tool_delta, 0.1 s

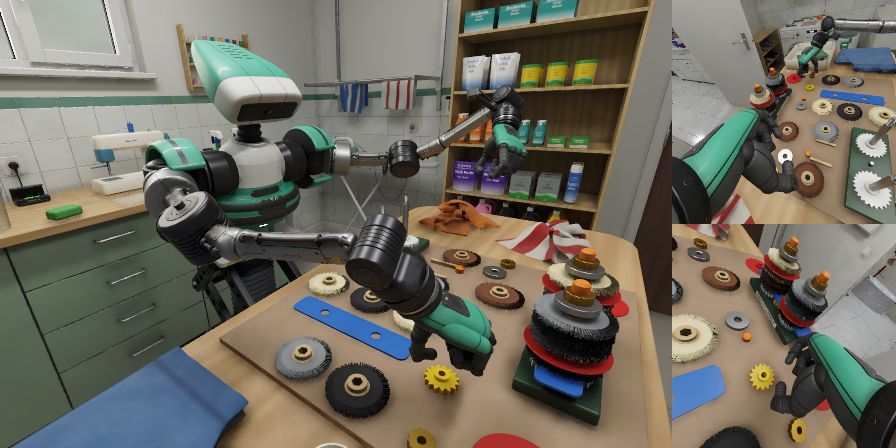R 143 342 360, 0 99 14, 100 0 1, 18, tips 17 24 107, 17 69 108, 6 44 74, -10 40 66, -21 39 60. L 346 182 771, -42 91 -4, -6 1 100, 24, tips 17 -20 106, 17 -74 108, 6 -44 74, -10 -40 66, -21 -39 60. Base. Camera 413, -1 35 94, 100 3 0

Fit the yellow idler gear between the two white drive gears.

R501500501500500500501t500500500i500500500m500500500r500500500l500500500 L500500500500500500501i500500500m500500500r500500500l500500500
